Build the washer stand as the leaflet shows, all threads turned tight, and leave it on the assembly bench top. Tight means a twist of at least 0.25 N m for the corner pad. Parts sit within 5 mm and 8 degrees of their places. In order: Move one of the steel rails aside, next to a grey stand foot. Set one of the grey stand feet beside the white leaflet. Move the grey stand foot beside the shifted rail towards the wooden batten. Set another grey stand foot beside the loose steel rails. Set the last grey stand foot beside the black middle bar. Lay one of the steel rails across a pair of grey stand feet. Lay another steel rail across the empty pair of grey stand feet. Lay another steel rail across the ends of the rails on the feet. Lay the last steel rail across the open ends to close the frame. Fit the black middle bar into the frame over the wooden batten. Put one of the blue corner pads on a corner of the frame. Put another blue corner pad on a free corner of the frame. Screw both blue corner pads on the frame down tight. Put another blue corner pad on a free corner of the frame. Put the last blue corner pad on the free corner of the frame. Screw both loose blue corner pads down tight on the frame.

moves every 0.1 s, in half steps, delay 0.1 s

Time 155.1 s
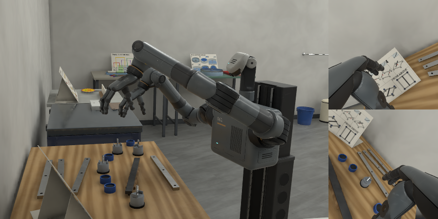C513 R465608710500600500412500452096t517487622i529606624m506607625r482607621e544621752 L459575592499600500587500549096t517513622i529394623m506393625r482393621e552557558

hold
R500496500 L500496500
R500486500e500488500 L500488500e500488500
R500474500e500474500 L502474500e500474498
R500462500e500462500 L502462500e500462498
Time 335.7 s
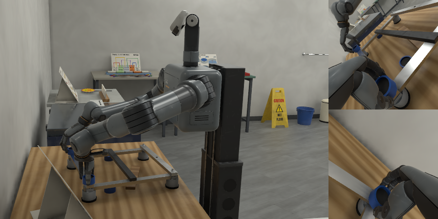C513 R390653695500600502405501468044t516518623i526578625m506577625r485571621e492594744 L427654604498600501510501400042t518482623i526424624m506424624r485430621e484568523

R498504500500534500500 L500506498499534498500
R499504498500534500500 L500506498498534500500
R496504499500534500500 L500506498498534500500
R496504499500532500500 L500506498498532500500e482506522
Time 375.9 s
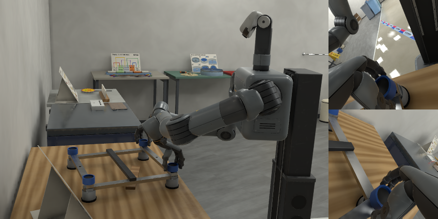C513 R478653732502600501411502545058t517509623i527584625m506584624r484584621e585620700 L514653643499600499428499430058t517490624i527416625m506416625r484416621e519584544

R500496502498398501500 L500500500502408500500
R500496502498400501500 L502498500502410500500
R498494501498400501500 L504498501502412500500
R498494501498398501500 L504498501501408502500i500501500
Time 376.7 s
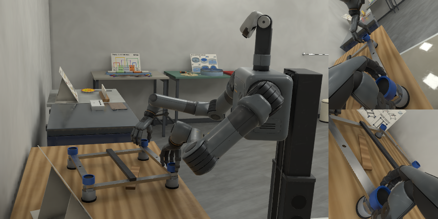C513 R478652731500600501440501420058t516510623i527584625m506584624r484584621e570601717 L514653642500600499547499412058t517491624i527416625m506416625r484416621e535603532

R500494502500426500500t500506500i500496500m500495500r500495500 L500498500499404504500t500495500i500505500m500505500r500505500
R500494500498444500500 L500498500499424504500
R500496498500466500500i500496500m500495500r500495500 L500498500500450502500i500505500m500505500
Rt500504500i500495500m500495500r500496500 Lt500496500i500504500m500505500r500504500
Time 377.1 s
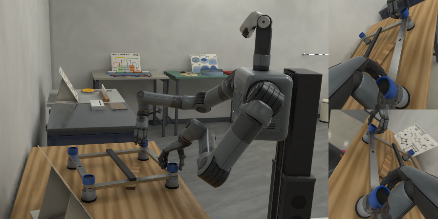C513 R478651731499600500494500400050t517514624i527581625m506580624r484580621e551591714 L514652643500600500594500466050t517487624i527420625m506420625r484420621e548618546

R498498500500496498500t500501500i500499500m500499500r500495500 L500498498498494501500t500496500
Rt501512499i500494499m500498500 Lt500493499i500504499m500503499r501506500
R500500500500500500500t502522496i499489498m500495499 Lt501483497i499510498m500505498
R500500500500508500500t502524495i499487498m500494499 L500502500500510500500t501479496i499512498m500507498
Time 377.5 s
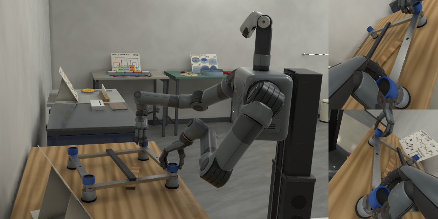C513 R478651731500600500498500400047t517515624i526579625m506579625r485576621e550591714 L514652642499600499596500471046t517485624i526422625m506422625r485424621e549618547

R502502499500522500500i499486498m500492498r500499500 L500504500500530500500t501482497i499511499m500506499
R500504498500540500500t502518496i499488498r500497500 L500506498500556500500i499511499m500507499r500502500e469472451
R500506498500562500500t503516498i499489499m500493499 L500504498500582498500t501485498i499510499m500506499
R500506498500578500500t503514498i499491499m500495499 L499504498500598498500t501488498i499508499
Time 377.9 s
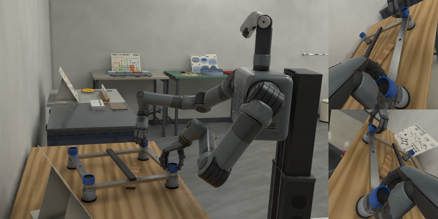C513 R478652732500600501477501403044t515517623i526578625m506577624r485573621e559596717 L515653643499600498583500445043t517483623i526423625m506422625r485428621e543613538

R500504498500590502500t503513498i499492499 L499504498502604499500t501490499i499507499m500505499e437422447
R500506500498596501500t503512498i499493499m500497499 L499504498502604499500t501491499i500506499
R502506500498600500500t502511499i500494500m500497500 L498504500500598498500t501492499m500504499
R502506499500602500500t502510499 L498504500500594498500t501493499i500505499
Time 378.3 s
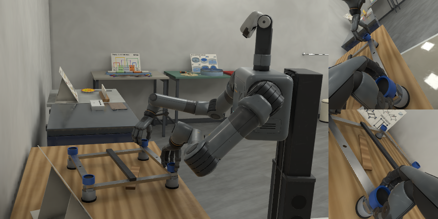C513 R478652732500600501428501431045t516516623i526578625m506577624r485572621e575603718 L514653642499600499531499405044t517483623i526423625m506423625r485428621e532600531

R500506498500602500500e561550462 L499504498500592500500i500505500
R500506498500600502500 L497504497500590500500t501493500i500504500m500503500e459442548
R500506498500602500500 L496502499500592498500t500494500
R500506498500602500500t503509499 L498502500500594498500
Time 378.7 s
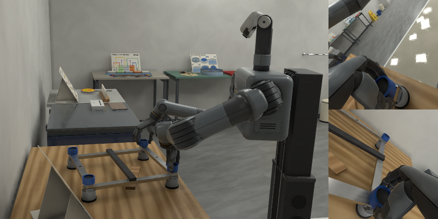C513 R478652732501600501400501498045t516516623i526578625m506578625r485572621e587613711 L514653642498600499465499406043t518483623i526423625m506423624r485429621e520582537

R499506498500606500500i500494499 L500502500500596498500
R499506498502608499500 L500502502498600500500t499495499
R499506498502608499500m500497499 L500504502498604500500t499496500
R499506498500610498500 L500504502498604500500i500503500m500502500e508488609
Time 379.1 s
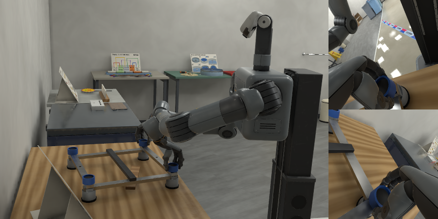C513 R478653732501600500427501568045t517516623i526578625m506577625r485572621e582622696 L514653642499600500412499452043t517483624i526423625m506423625r485429621e518582554

R498506500500612498500 L500504502498604500500t500496500
R499506498502602499500t501505500i500497500m500499500 L500504502498596500500t500498500i500501500m500501500
R499506498502580499500t500501500i500499500m500500501 L500504502498576500500t500499500i500501500m500501500e518482570
R498506500500542498500t500499500i500501500m500501500r500501500 L500502502498540500500t500501500i500499500m500499500r500499500
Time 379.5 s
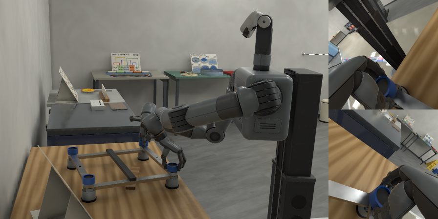C513 R478653731501600500504500600046t517516623i526578625m506578624r485572621e561621682 L514653643500600500405500531044t518484624i526423625m506423625r485429621e521578578

R500504500500494498500t500498500i500502500m500502500r500502500 L500502500500492502500t500502500i500498500m500498500r500498500
R500500500500450500500t500497500i500503500m500502500r500503500 L500502498500450502500i500498500m500497500r500497500e485502459
R502496500500414500500t500497500i500503500m500503500r500504500 L500500498500420500500t500503500i500497500m500497500r500496500
R502496499500396500500t500495500i500504500m500505500r499509500e590510551 L502498500500402500500t499505500i501494500m500494500r499491500e479506408
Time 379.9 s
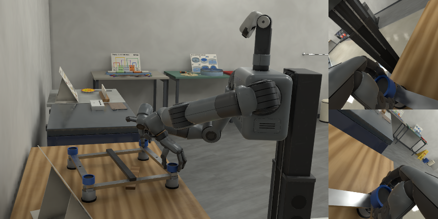C513 R478654731502600500490500600051t517513623i527581625m506580625r485574621e568623685 L514654643499600500401499517048t518486624i527421625m506421625r485426621e519578571

R502498500500390500500r499509500 L502496500500396500500r499490500
R500498500500390502500t500498500 L500496498502396500500i500497500
R500496500500392502500 L500498498502398500500m500499500e496496398
R500496500500396502500 L500500498502402500500
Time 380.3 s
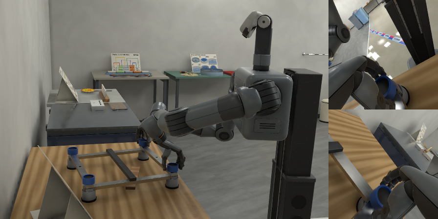C513 R478654731502600501422501562058t517509623i527584625m506584625r484583621e584621698 L513653643498600499417498445058t517490624i527416625m506416625r484416621e517578550

R500496500498400501500 L500498500502408500500
R500496502498404501500 L502498500502414499500e510496436
R499496504498408501500 L502498500502418499500e518518445
R500496502498408501500 L504498501502418499500
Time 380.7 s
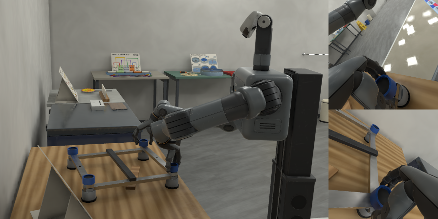C513 R478653732502600502400502503058t517510623i527584625m506584625r484584621e587613709 L513653642498600499462498408058t517491624i527416625m506416625r484416621e517577539

R498496500498404501500e446456534 L504498501502414500500e549584461
R498496500498400501500 L502498500501408502500
R498494500498400501500 L502498500501400502500
R498494501500404500500 L500496502500396502500
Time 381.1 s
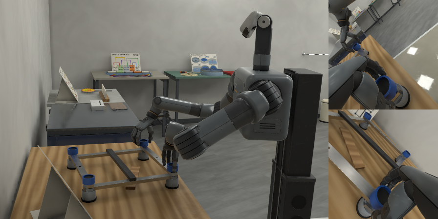C513 R478653732501600501422501437058t517510623i527584625m506584625r484584621e577604718 L514653642500600499524499403058t517491624i527416625m506416625r484416621e527592531

R498496501500410500500 L500496502500396502500e556584547
R500496500498420500500t500505500i500497500m500497500r500497500 L500498502500400502500t500497500i500503500m500504500r500503500
R500496500498440500500t500506500i500495500m500495500r500495500 L500498500500418502500t500495500i500505500m500505500r500505500
R500496500500460500500t500506500m500495500 L502498500500442502500m500505500
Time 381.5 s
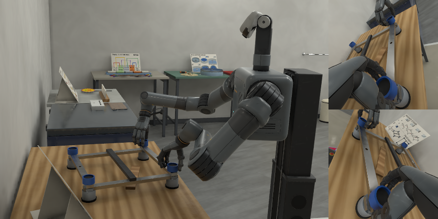C513 R478652731500600500477500403057t517510623i527583625m506584625r484583621e558594717 L514653642500600499584499445057t517490624i527416625m506416625r484416621e539610538

R500498498500480500500t500505500i500495500m500495500r500495500 L500498500500470502500t500496500i500505500m500505500r500505500
Rt500505500m500499500r500495500 Lt500496500i500504500r500504500
Rt501517498i499491499m500497499 L500500498t500501500
Rt502527494i499486497m500494498 Lt501490499i500505499m500503499r500505500
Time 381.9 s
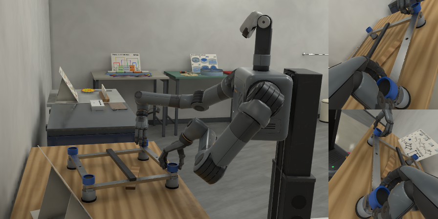C513 R478652731499600500496500400048t517515624i526579625m506578625r485577621e551591715 L514652643500600499595500470048t517486624i526422625m506422625r485422621e543615545

Rt502525495i499487498 Lt501480496i499510498m500506498
Rt502523496i499487498m500492499r500497500 Lt502476495i499512498m500507498
Rt502519496i499488498m500493499 Lt501481496i499510498m500506498
Rt502516497i499490498m500494499 Lt502483497i499511498m500508498r500503500
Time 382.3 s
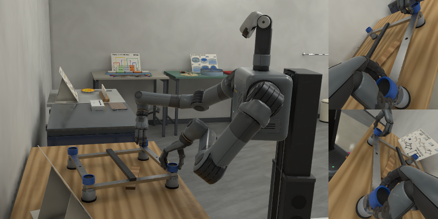C513 R478652732500600500496500400044t516517624i526578625m506578624r485574621e551591715 L514652642499600499595500469044t517483623i526423624m506422625r485427621e543615545

Rt502513498i499492499m500496499 Lt501486498i499510499m500507499
Rt502511499i500493500 Lt501488498i499508499m500506499
Rt501510499i500494500m500497500 Lt501489498
Rt501509499 L500500498t501491499i500506499m500505499
R500502500500508500500i500495499 L500502498500512500500t501492499e489490487
R500506500500524500500t501509499 L500506498500534500500
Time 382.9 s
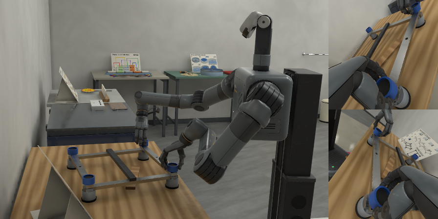C513 R478652731500600500495500400046t517516624i526578625m506578625r485572621e551591715 L514652642499600499595500469045t517484623i526423624m506423625r485430621e543615545

R500506500500546500500t501508499m500498499 L500508498500562500500m500504499
R502506500500566500500 L500508498500586498500
R502506500500582500500t501510499 L500506498499600498500e448426442
R500506500500592500500t501512499i500495500m500497500 L500504498500604498500t500491500
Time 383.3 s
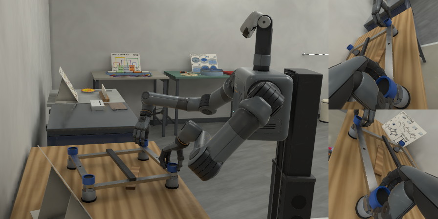C513 R478652732500600501451501413046t516515623i526578625m506578624r485572621e567598718 L514653642499600499561499420044t517484623i526423624m506423624r485430621e534603533

R500506500498596501500t502513499i500494500 L500504498500602498500
R502506499500602502500t502513498i500493499e590548485 L500504498500600498500
R502506499500600500500 L499504498500592498500
R500506498500594502500t502511499 L497502497500584498500t501494499i500505500
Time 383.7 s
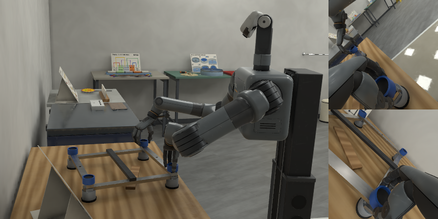C513 R478652732500600501406501467045t516517623i526578625m506578625r485572621e585607716 L514653642499600499493499400043t517483624i526423624m506423624r485430621e520581533

R500506498500592502500t502510499i500494499 L496502499500582500500t500496499i500504500m500503500
R500506498500594500500e511554439 L498502500500584500500t500497499
R498506500500598500500 L498502500500590498500
R499506498500602500500 L498502500500594498500t499495500
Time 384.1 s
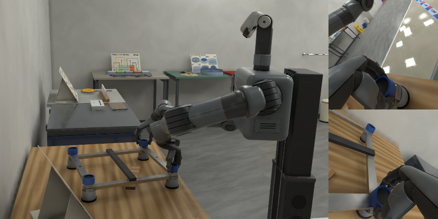C513 R478653732500600501403500526045t516517623i526579624m506578625r485572621e589614708 L514653642498600500443499418044t517483623i526423624m506423625r485430621e516574542

R499506498500604498500 L500502500500598498500m500504500
R498506500500608498500 L500504500498602500500i500505500
R498506500502610499500 L500504502498606500500i500504500e512498610
R498506500502612499500 L500504502498606500500t501496499i500503500m500502499
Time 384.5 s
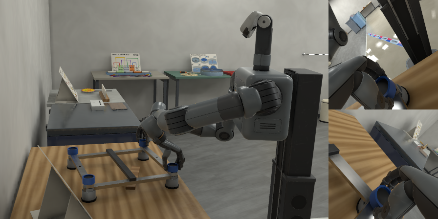C513 R478653731500600500449500586045t516516623i526578624m506578625r485572621e579623693 L514653642499600501403500477043t516484624i526424625m506424625r485430621e517578559

R498506500502604499500t501506500i500496500m500498500e410486455 L500504502498596500500t500497500i500501500
R500504500500582498500t500501500i500499500m500499500 L500504502498576501500t500499500i500500499m500499500
R500502500500542498500t500499500i500501500m500501500r500501500 L500502502500544502500t499500500i500499500r500499500
R500502500500484498500t500498500i500502500m500502500r500502500 L500502500500494502500t499501500i500498500m500498501r500498500
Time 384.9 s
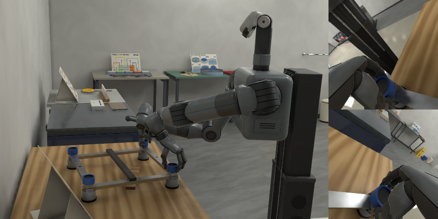C513 R478653731501600500512500599046t516516624i526578624m506578625r485572621e562621683 L514654643500600500408500538045t517485624i526423624m506423625r485430621e521576578

R502500500500434498500t500498500i500503500m500503500r500503500 L502500500500448502500t499502500i500498500m500498500r500497500e485502459
R502498500500402498500t500497500i500504500m500504500r500503500 L502500500500412502500t500503500i500497500m500497500r500497500
R502496500500388500500t500494500i500505500m500505500r499508500e595504557 L500498500500392500500t500506500i501494500m500493500r499491500e478504398
R502496500500384502500t501495500i500503500r499509500 L499498498500384498500m500494500r499488500
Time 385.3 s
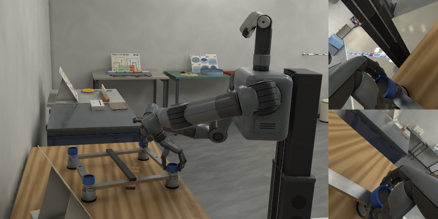C513 R478654731503600500462501593052t516513623i527582624m506581625r485575621e571623687 L514654643499600500400499496050t516487624i527420624m506420625r485427621e518577571

R500496500500384502500t501497500 L500498498502384499500t501503500i500497500m500496500e490496384
R500496500500384502500 L500498498502388500500m500500499r500495500
R500494500500390502500 L500498498500396500500
R500494502500404502500 L502498500502408500500
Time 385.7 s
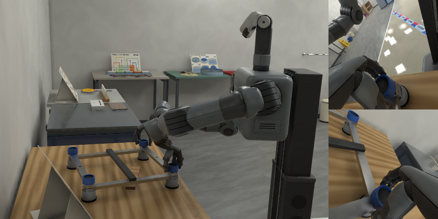C513 R478654731502600502406501533058t517509623i527584624m506584625r484584621e586619702 L513653642498600499436498423058t517491624i527416625m506416625r484416621e516576548

R500496502498412501500 L504496501502416500500e515512440
R500498502498414501500 L504496501502418499500
R498496500498414501500 L504498501504418499500e543580451
R498494500500410500500 L504498501502414500500
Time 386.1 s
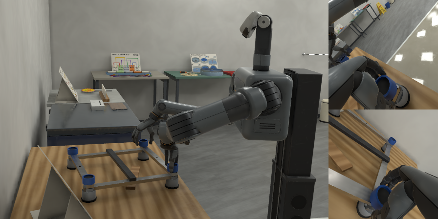C513 R478653732501600502408501462058t517509623i527584624m506584625r484584621e584606717 L514653642500600499501499400058t517491624i527416625m506416624r484416621e521582533

R500494500500402500500 L502498500501402502500
R500496502498398501500 L500498502501390502500
R498496501498402501500 L500498502501384502500
R498494501500412500500t500506500i499495500m500495499r500495500 L500496502500390502500t500495500i500505500m500504500r500504500e554578563
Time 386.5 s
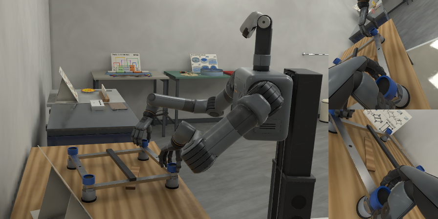C513 R478653731499600501456501410058t517509623i527584624m506584625r484584621e566597719 L514653642500600499570499429058t517491624i527416625m506416624r484416621e535605534

R500494500500426500500i499494500 L500496500500412502500m500505500r500505500
R500496500498448500500t500506500m500495500r500495500 L500496500500442502500t500495500i499505500
R499498498500474498500t500504500i500496500m500495500r500496500 L502498500500472502500t500496500i500505500m500505500r500505500
Rt501508499i500496500m500499500r500496500 Lt500496500
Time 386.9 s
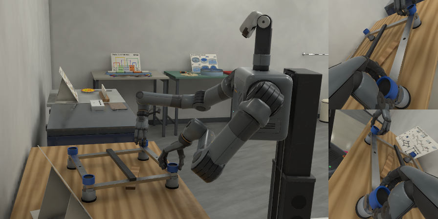C513 R478652731499600500493500400049t517514624i526579624m506579624r485579621e553591716 L514652642500600500594500467049t517486624i526421625m506421624r484420621e541612543

Rt501520497i499490499m500496499 Lt500497500i500502500m500501500r500506500
Rt502528494i499486498m500495499 Lt501486498i499507499m500502499
R500500500500508500500t501523495i499488498 L500502498500508500500t502476495i499513498m500505499
R500504498500530500500t502521496i499487498m500493499r500497500 L500504498500530500500t502478496m500506499
